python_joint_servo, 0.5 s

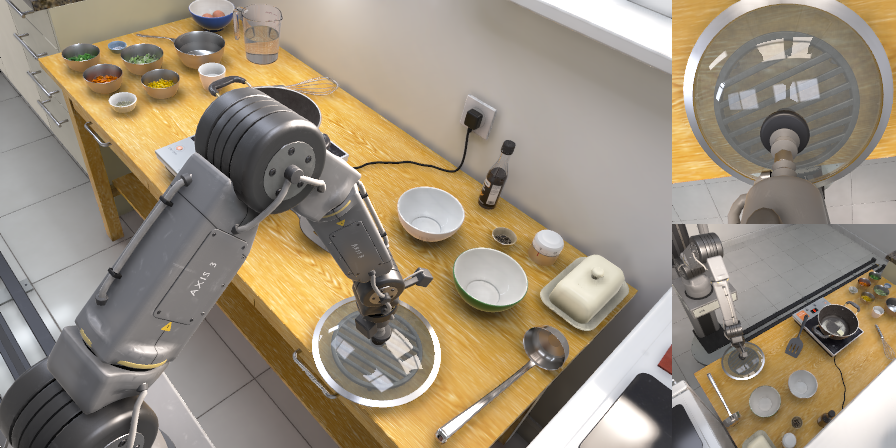R joints -8 42 -9 114 26 13 153, 534 0 66, 23 0 -97, 8 -100 2, 0. Torso joints 504. Base. Camera 65 -330 896, 50 50 -71, 76 -64 8
arm.servo_j([-0.141, 0.725, -0.160, 1.984, 0.449, 0.224, 2.667])
arm.gripper.move(0.000)
torso.move(0.504)
base.move(0.000, 0.000, 0.000)

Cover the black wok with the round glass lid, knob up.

arm.servo_j([-0.353, 0.541, -0.369, 1.968, 0.415, 0.449, 2.741])
torso.move(0.506)
